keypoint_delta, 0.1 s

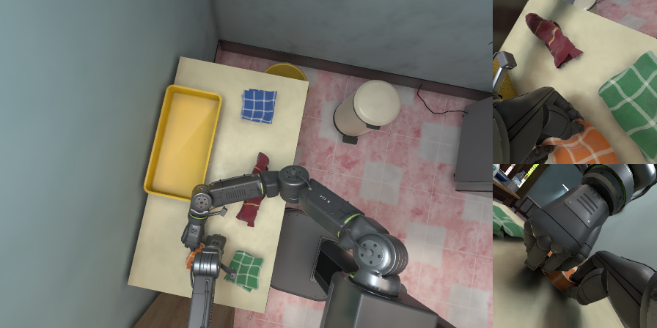R -175 972 -207, -13 87 -48, -23 -50 -84, 0, tips 13 31 104, 18 42 105, 7 41 105, -11 38 102, -23 40 92. L -98 971 -228, -13 87 -48, -23 -50 -83, 0, tips 11 -31 105, 18 -41 105, 4 -41 106, -10 -38 102, -23 -40 92. Base. Camera 995, 0 100 8, 100 0 0

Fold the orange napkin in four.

R500500501t503526488i498486494m497494496r500502500l499502500 L500500500t505472487i498514493m500508495r500498500l499498500 B500500500
